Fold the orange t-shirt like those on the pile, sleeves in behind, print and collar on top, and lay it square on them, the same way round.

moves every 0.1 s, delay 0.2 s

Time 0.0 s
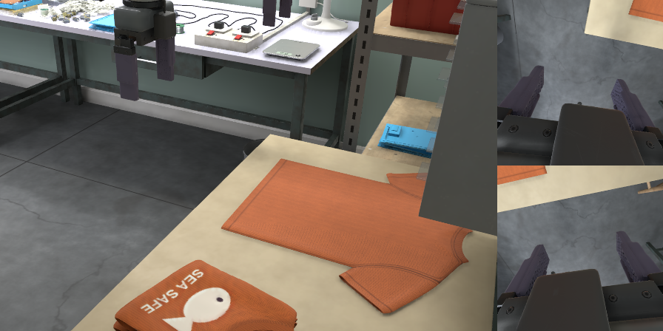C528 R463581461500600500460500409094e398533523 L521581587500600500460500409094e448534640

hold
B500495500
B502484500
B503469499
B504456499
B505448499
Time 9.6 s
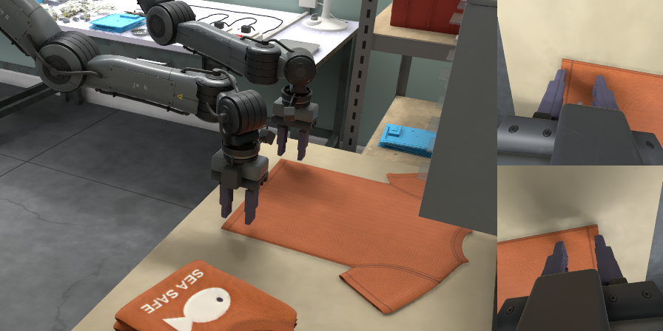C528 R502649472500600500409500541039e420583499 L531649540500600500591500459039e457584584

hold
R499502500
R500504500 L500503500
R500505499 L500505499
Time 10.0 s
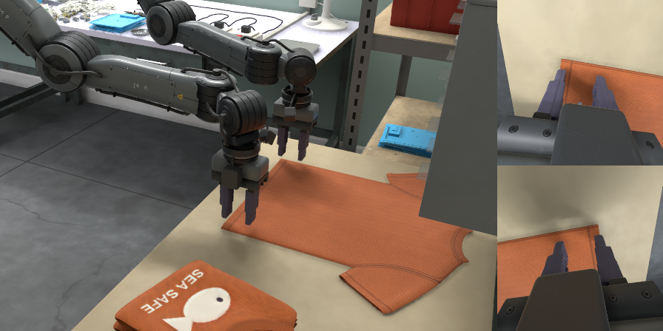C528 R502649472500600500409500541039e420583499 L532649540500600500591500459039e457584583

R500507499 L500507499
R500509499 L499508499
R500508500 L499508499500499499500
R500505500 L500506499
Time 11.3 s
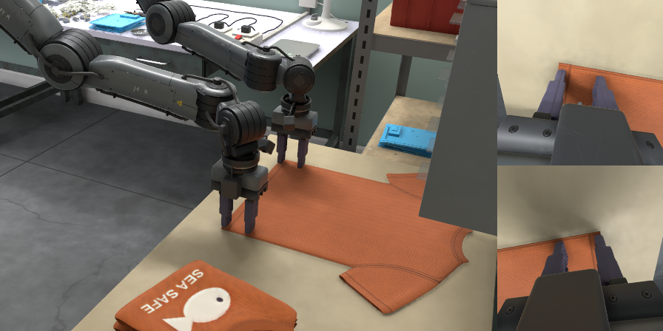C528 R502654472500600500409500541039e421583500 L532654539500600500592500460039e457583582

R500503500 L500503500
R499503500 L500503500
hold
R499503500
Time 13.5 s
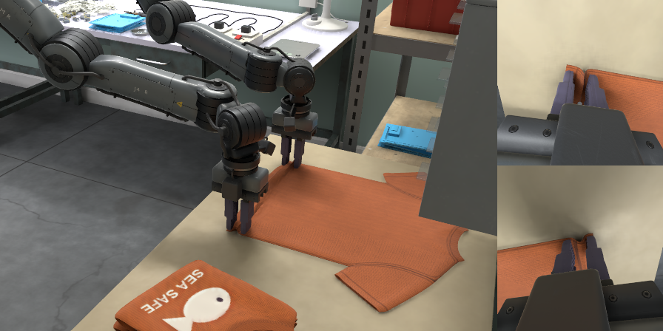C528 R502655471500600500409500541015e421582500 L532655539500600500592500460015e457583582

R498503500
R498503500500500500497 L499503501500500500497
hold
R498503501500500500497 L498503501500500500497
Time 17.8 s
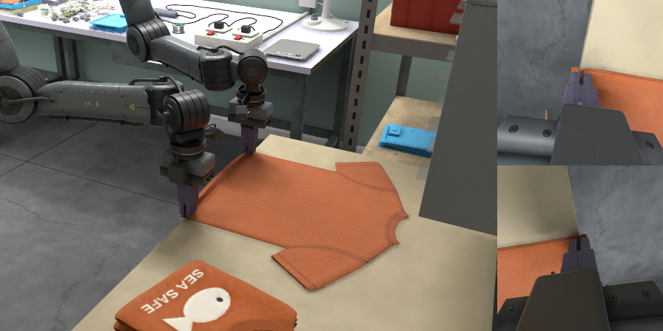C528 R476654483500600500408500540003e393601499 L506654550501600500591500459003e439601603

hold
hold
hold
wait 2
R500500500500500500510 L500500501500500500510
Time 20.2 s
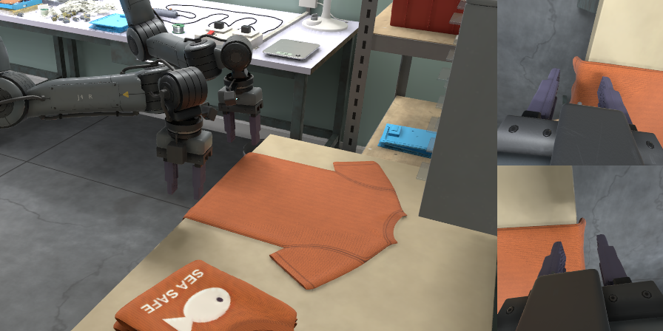C528 R475643483500600499404500527045e391600491 L503647552513599496591486462054e436604613

R506489502500485501500 L492499502495498486503
R508489502500485500500 L491499503494498486500
R509489502500485500500 L491499503494498485500
R510489502500485500500 L490500503495497485500
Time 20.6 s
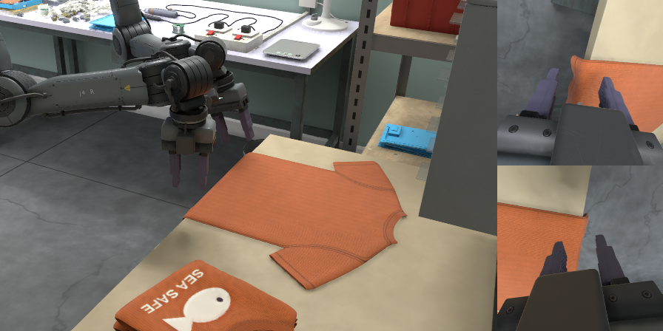C528 R477638484500600499400500504042e393599490 L500647553534593489587464467057e424607619

R511490502500485500500 L491499503495497486503
R513490503500485500497 L493498502495498486500e472498517
R514490504500485500500 L493498502495498485500
R515490504500485500500 L494499502495498485500
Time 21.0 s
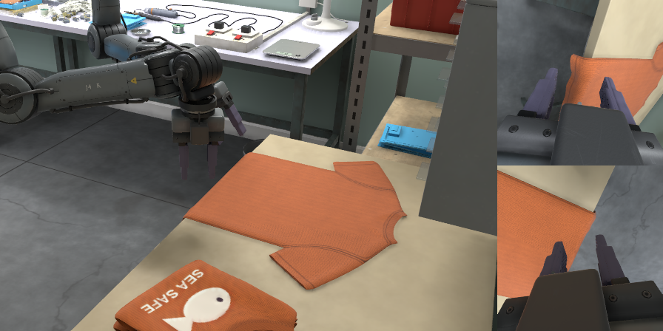C528 R482633485500600499402500481042e397598491 L495646554554582483578443474060e406607623

R515490503500486500500 L494499502496498486500
R516491503500486500500 L495500502497498486500
R517491503500486500500 L495501501497498486500
R517492504500486500500 L495502501497498486500
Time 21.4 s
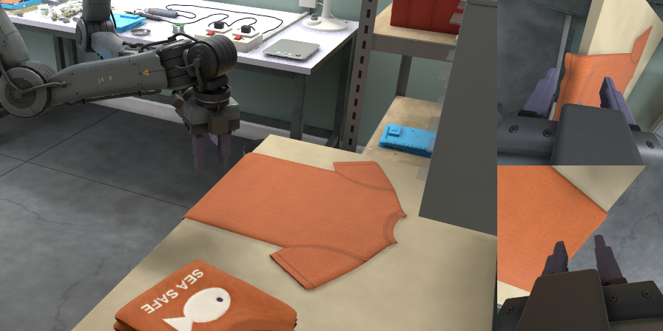C528 R489628486500600499410499456039e405594494 L492645556573565480562424482060e396605632

R518492504500486500497 L495504502497497486503
R518492504500487500500 L495505502497497486500
R519493504500487500500 L495505501497498487500
R519493504500487499500 L495505500497498488500
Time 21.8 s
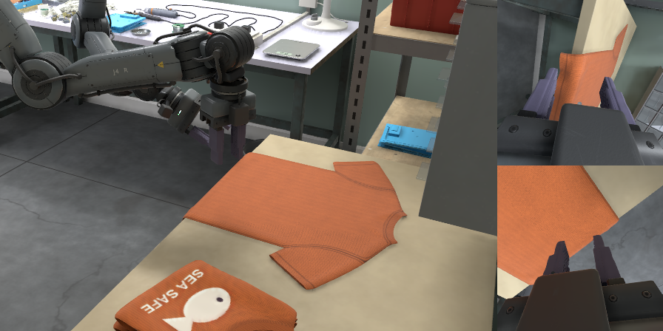C528 R497625488499600499422499438036e412590496 L490647556586547480545412488060e392604634

R518493504501488499500 L496506501497498488500
R518494503500489500500 L496506501497498488500
R519494504500489500497 L496506500498498489500
R518495503500489500500 L497506500498498490500
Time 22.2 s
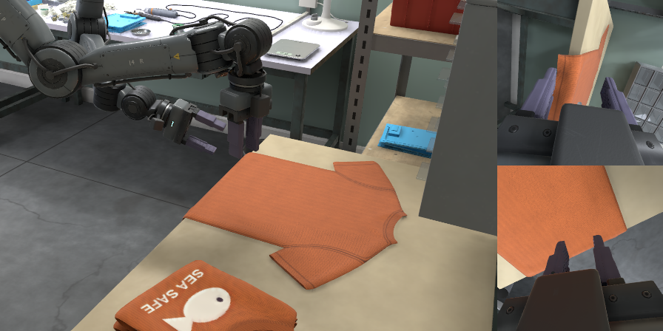C528 R505622490500600500435500424036e419584499 L488649557594529481528404493063e391604632

R517495503500490500500 L497506500498499490500e504502489
R516496503500491500500 L496506500498499491500e504502488
R517496504500491499496 L497506501498498491500
R516496503500491499500 L498506501498498491500
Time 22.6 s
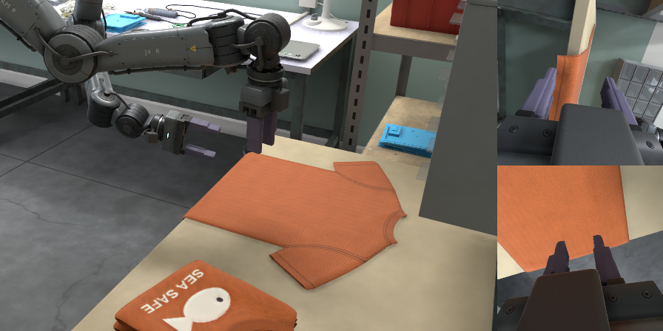C528 R512620491499600500447499415036e424579500 L487652557597515482514401496063e391605628

R514496502500492500500 L497505500498499493500
R508498502 L499503500499499496500
R503500501500499500500 L500501500
hold
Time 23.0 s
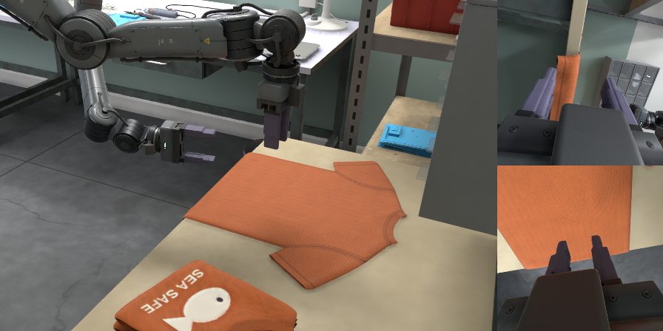C528 R519618493500600500459500409032e430572502 L485654557599501484501400500063e392605621

hold
hold
hold
hold
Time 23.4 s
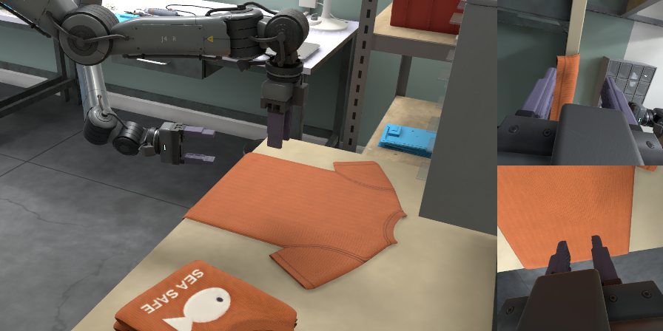C528 R520618493500600500460500409032e431571502 L485654557599500485500400500063e392605620

R500503500e500504500 Le500503504
R500507500e500508500 L500499500e499507507
R500510500e500511500 Le498510508
R500512500e500513500 Le498512509
R500515500e500516500 Le498515510
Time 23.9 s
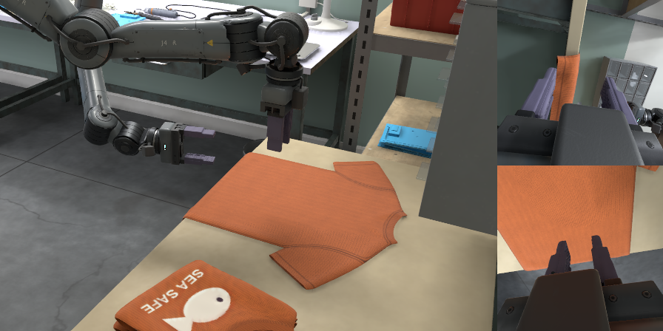C528 R520620493500600500459500409032e431573502 L485654557599500485500400500063e392607621

R500517500e500518501 Le498517511
R500519500e500519501 Le498518511
R500519501e500520500 Le498518511
R500519500e499521500 Le498518510
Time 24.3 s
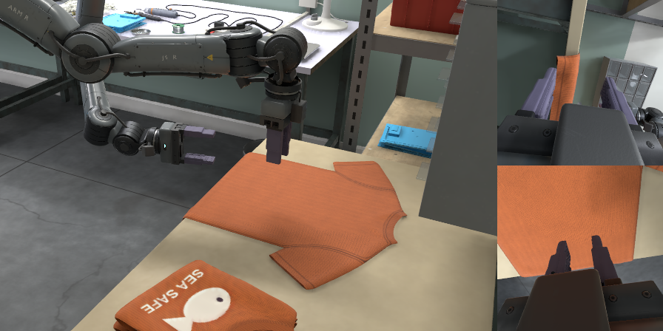C528 R520628493500600500460500409032e431580502 L485654557599500485500400500063e391613625

R500519500e500520500 Le498518509
R500519500e500519501 L500500500e499517508
R500516500e500517501 Le499515506
R500514500e500514500 L500500500e499513505
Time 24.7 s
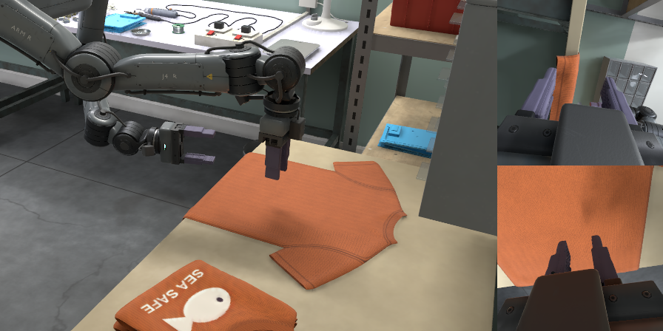C528 R520636493500600500459500409032e431589502 L485654557599500485500400500063e390622630

R500512500e500512500 Le500511504
R500509500e500509500 L500501500
R500505500
hold
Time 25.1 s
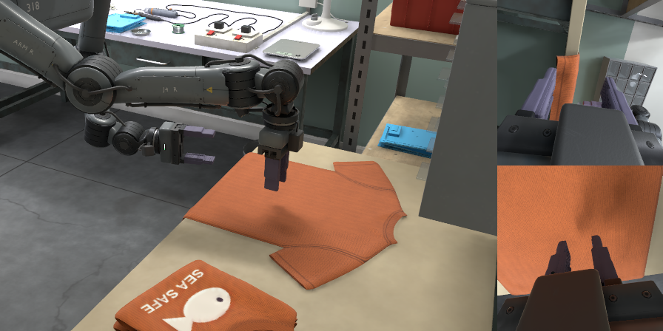C528 R520642493500600500459500409032e431595502 L485654557599500485500400500063e390628632

hold
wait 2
R499500498 L500500498 B500502500
R498500496 L498500495 B500504500
R497500493 L497500493 B500507500
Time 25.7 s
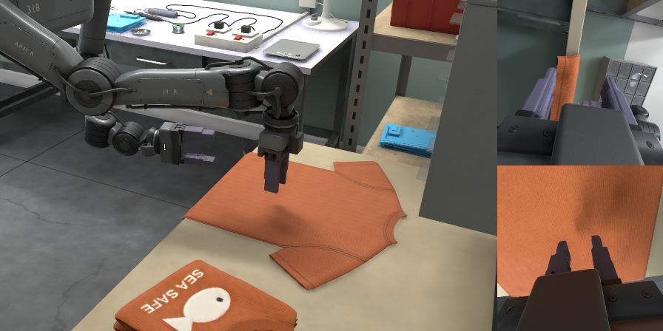C528 R520643493500600500460500409032e431596502 L485654557599500485500400500063e390629632

R496500491 L496500492 B500511500
R496501489 L495501490 B500513500
R496501490 L495500490 B500513500
R495500490 L496500489 B500512499
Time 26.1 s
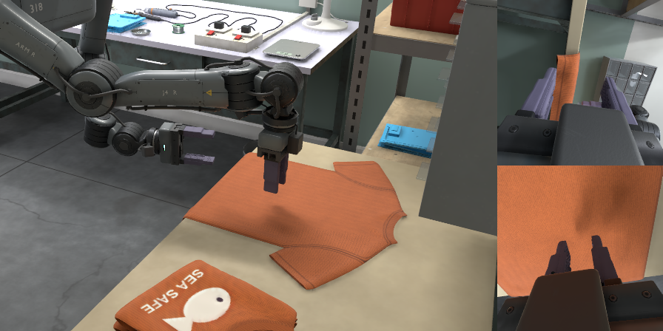C528 R520643492500600500460500409032e431597503 L485654556599500485500400500063e390629633

R495500490 L496500489 B500510499
R496500491 L496500492 B500508500
L498500496 B500505500
R500500499
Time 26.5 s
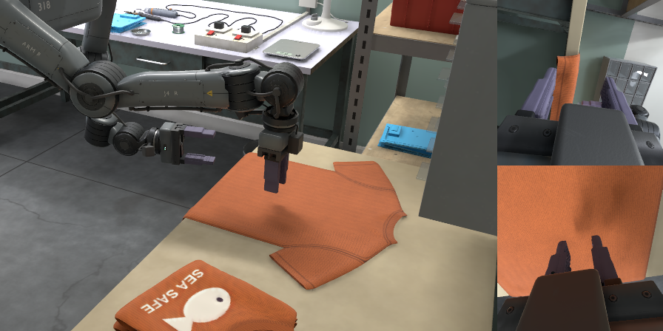C528 R520643493500600500459500409032e431599506 L485654557599500485500400500063e392629633

hold
hold
hold
hold
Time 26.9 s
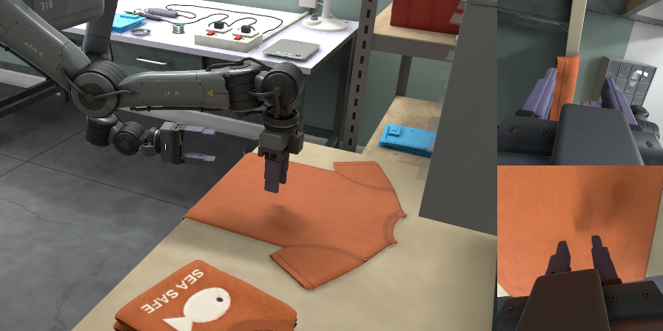C528 R520643493500600500459500409032e432599507 L485654557599500485500400500063e392629633

hold
L500500499
L499500497 B500500502
L499500496500501500500 B500500505
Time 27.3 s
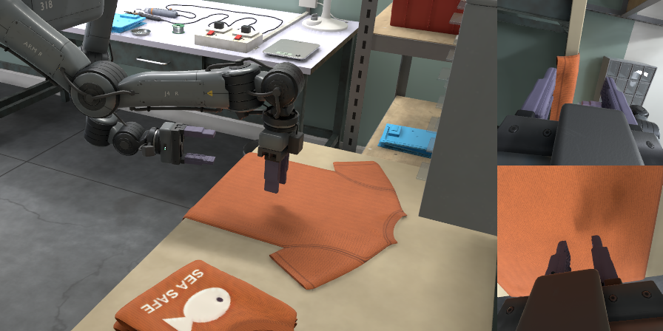C528 R520643493500600500459500409032e432599507 L485654557599500485500400500063e392629633

L499500496500502500500 B500500507
L499500495500502500500 B500500508
L499500493500502500500 B500500510
L498500491500502500500 B500500512
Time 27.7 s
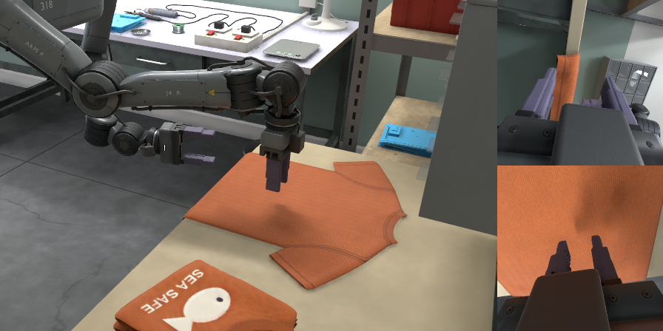C528 R521643495500600500461500408032e433599508 L485654557599500484500400500063e391629633

L498500490500503500500 B500500513
L498500489500503500500 B500500515
L498500489500503500500 B500500516
L498500488500504500500 B500500518
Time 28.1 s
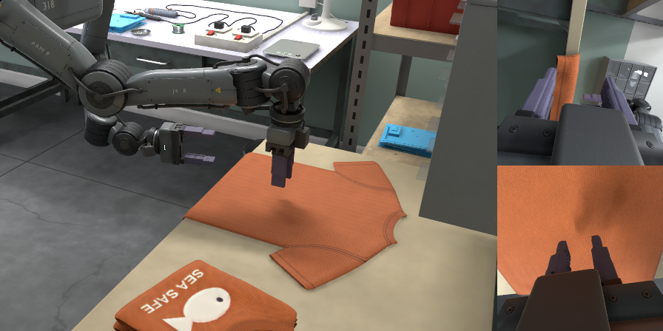C528 R524643499500600500464500407032e435599509 L485654556599500484500400500063e390629633

L497500487500504500500 B500500519
L497500486500504500500 B500500520
L497500485500504500500 B500500521
L496500484500504500500 B500500522
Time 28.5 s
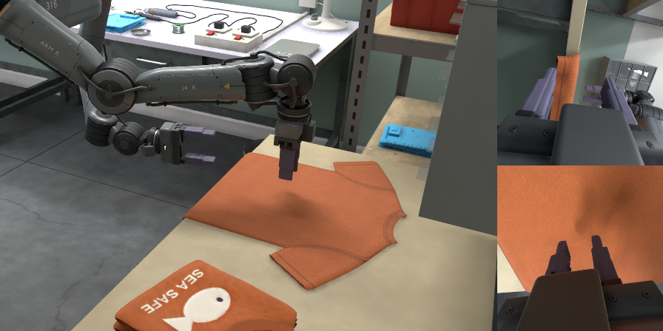C528 R528643507500600500469500405032e439599512 L485654557599500485500400500063e388629632

L496500484500505500500 B500500522
L497500484500505500500 B500500523
R500500500 L497500484500504500500 B500500523
L497500483500504500500 B500500523
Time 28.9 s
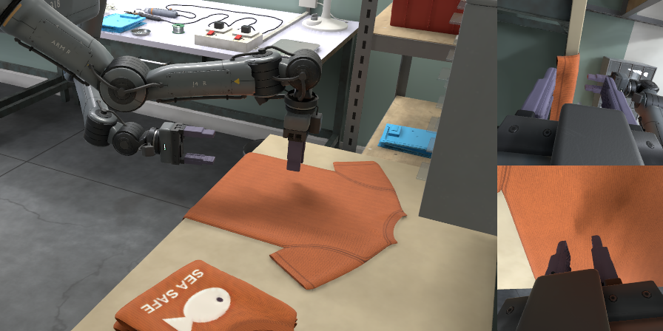C528 R532643517500600500475500403032e443599516 L485654557599500485500400500063e385630631

L496500483500505500500e506501500 B500500524
L496500484500505500500e506502501 B500500524
L497500485500505500500e504501499 B500500523
L497500484500505500500e503500497 B500500522
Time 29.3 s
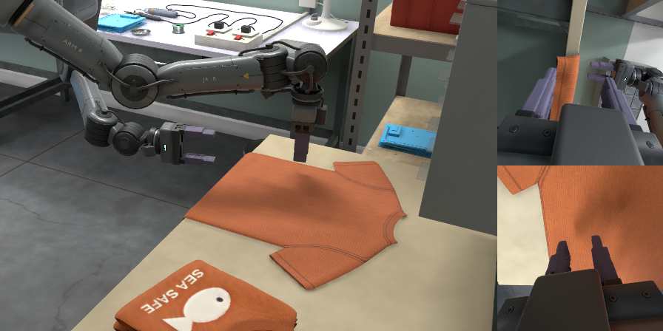C528 R536643528500600500483500402032e447599521 L485654557599500485500400500063e383630630

L497500484500504500500e503500497 B500500522
L497500485500504500500 B500500521
L497500486500504500500 B500500520
L497500487500504500500 B500500519
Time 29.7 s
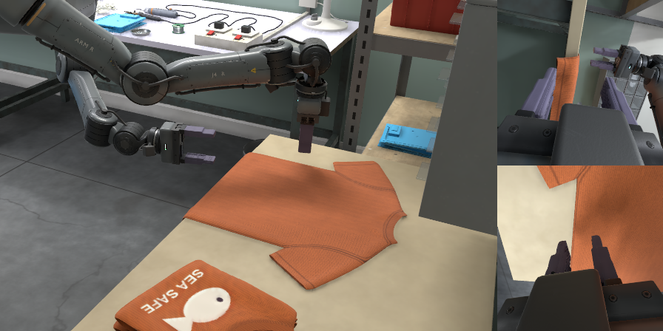C528 R540643541500600500490500400032e452599527 L486654557599500485500400500063e380630629

L497500487500504500500 B500500518
L498500488500503500500 B500500517
L498500489500503500500 B500500516
L498500490500503500500 B500500514
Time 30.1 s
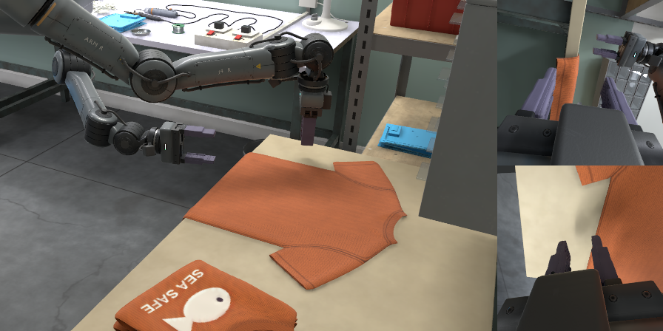C528 R541643549500600500496500400032e454599530 L485654558599500485500400500063e379630629

L498500492500502500500 B500500512
L499500493500502500500 B500500510
L499500494 B500500508
L499500495500501500500 B500500507
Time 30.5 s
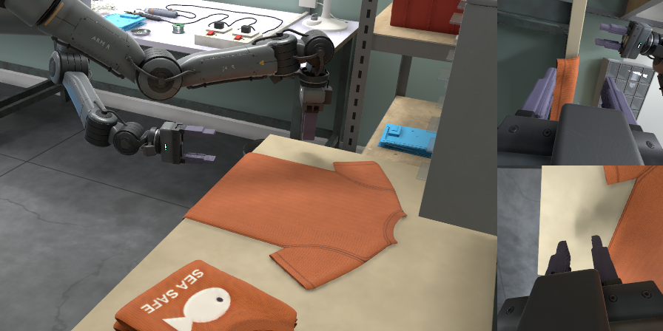C528 R542643556500600500500500400032e456599533 L485654558599500486500400500063e377630627

L499500496500501500500 B500500505
B500500503
hold
L500500500
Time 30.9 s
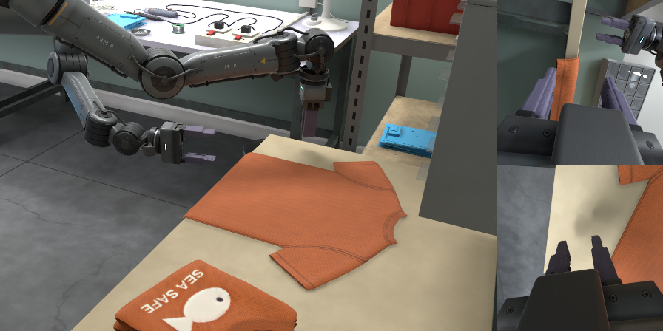C528 R543643560500600500502500400032e457599535 L485654558599500486500400500063e376630627

hold
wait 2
R499500498 L499500498 B501502500
R499500496 L499500496 B502504500
R499500497 L499500497 B501504500
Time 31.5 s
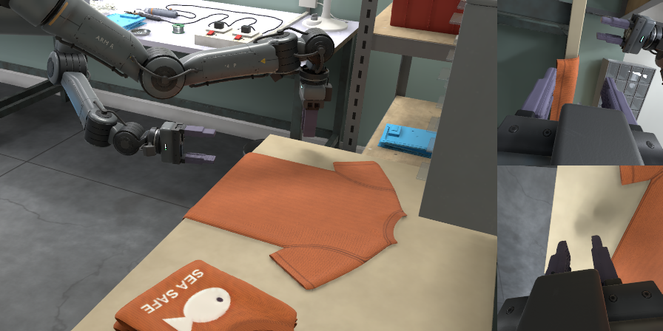C528 R543643560500600500502500400032e457599535 L485654558599500486500400500063e376630627

hold
hold
hold
hold
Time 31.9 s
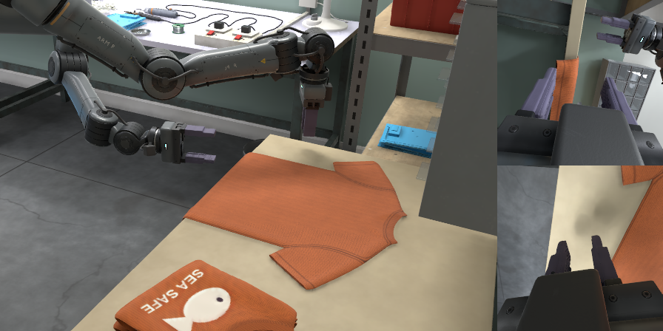C528 R543643561500600500502500400032e457600536 L485654558599500486500400500063e376630627

hold
hold
hold
hold
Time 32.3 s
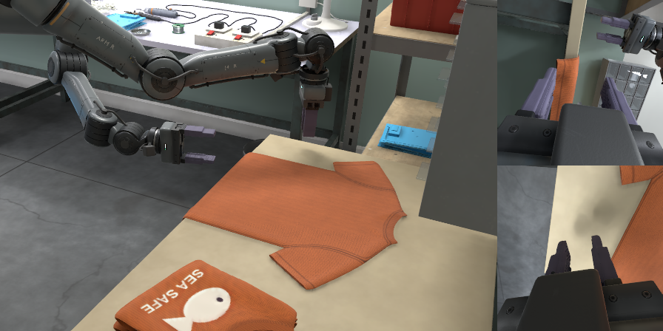C528 R543643560500600500502500400032e457600536 L485654558599500486500400500063e376630627

hold
R500500499 L500500499 B500500501
R500500498
B500500501
hold
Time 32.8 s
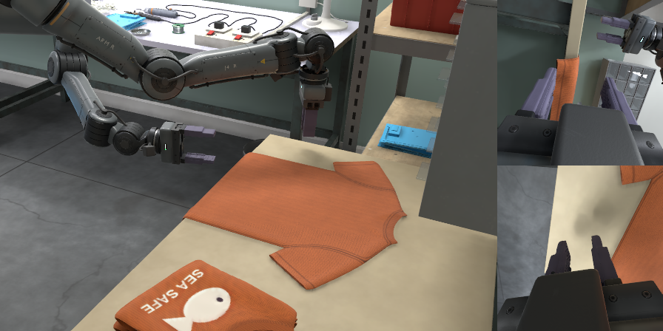C528 R543643560500600500503500400032e457600536 L485654558599500486500400500063e376630627

hold
R502500499501504500500 L501500500504501499500
R503500498501507499500 L503501499508501498497
R505500498501509499500 L504501499509501497500
R505501498501510499500 L503500499510501497500
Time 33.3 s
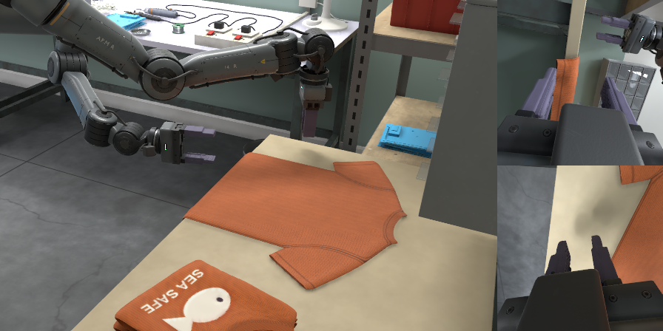C528 R543643560500600500500500400032e457600536 L485654558599500486499400497063e377630627

R505501498501511498500 L503501499511502497500
R505501498502511498500 L504501499512502497500
R506501497502512499500 L504501499512502497496
R507500497502512499500 L505501498513502496493
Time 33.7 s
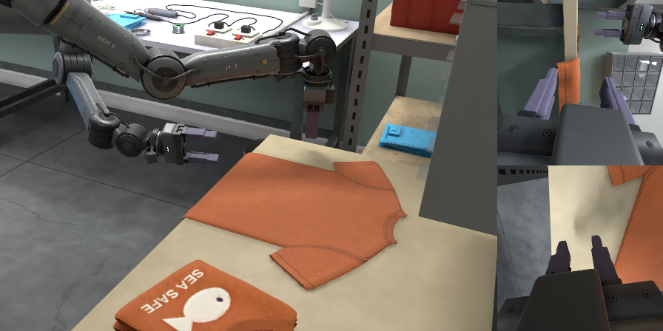C528 R545643559502600502485502401032e457600535 L487655557599497484494402482060e380631629

R507500497502513498500 L505501498514502496500
R507501496502514498500 L505501498514502496500
R506502496502514499500 L504501499514502496500
R507501497502514498500 L505502499515502496495
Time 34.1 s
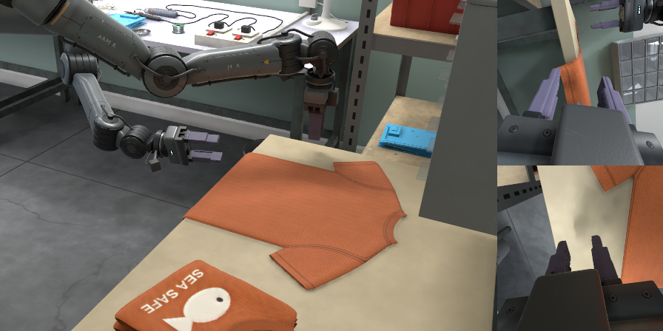C528 R548644557505600505464506407032e458598536 L489655557598495479487409460053e385632631

R508500497502515498500 L506501498516502496500
R508501496502515498500 L505501498516502496497e514501509
R507501496502515498500 L505502498515503495500
R507501496502515498500 L505502498515503496497
